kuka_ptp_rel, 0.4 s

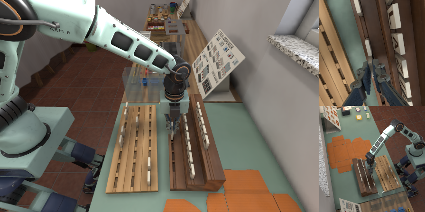R joints 10 38 29 94 -22 53 -66, 550 93 82, 1 0 -100, 100 4 1, 7. Torso joints 268. Base. Camera 518 -292 580, -3 72 -69, 100 3 -2

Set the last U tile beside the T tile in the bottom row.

PTP_REL {A1 -0.09, A2 0.64, A3 -0.28, A4 -0.09, A5 -0.29, A6 -0.54, A7 0.02}
GRIP(0.0)
